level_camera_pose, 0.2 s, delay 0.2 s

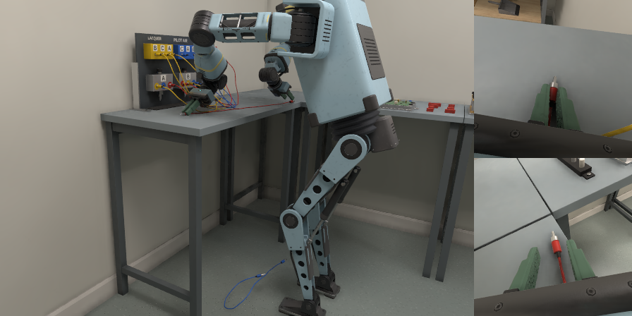R 278 225 1977, 59 58 56, 68 1 -73, 40. L -198 241 1506, -55 59 -60, -73 1 68, 11. Base. Camera 1107, 1 28 96, 100 -3 0
R569556744559558556568501427040 L450560626445559440427501568011 B500500500

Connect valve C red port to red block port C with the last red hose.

R572560748 L450560626445559440427501568000
